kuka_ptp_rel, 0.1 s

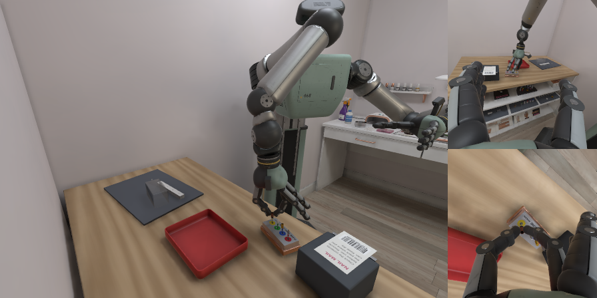R joints 116 -8 134 105 52 13 118, 498 -377 71, 4 11 -99, 49 87 12, 3, tips 0 -12 145, 23 96 135, 0 9 147, -23 91 138. L joints 27 44 -21 112 -57 31 143, 479 50 267, 0 -100 -7, -100 -1 5, 126, tips 0 76 145, 23 -74 147, 0 -74 147, -23 -74 147. Torso joints 692. Base. Camera 988 -640 453, -92 23 -33, 25 97 -1

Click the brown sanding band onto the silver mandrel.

R: PTP_REL {A1 -0.10, A2 0.07, A3 0.02, A4 -0.11, A5 -0.02, A6 -0.03, A7 0.02}
R: GRIP(0.0)
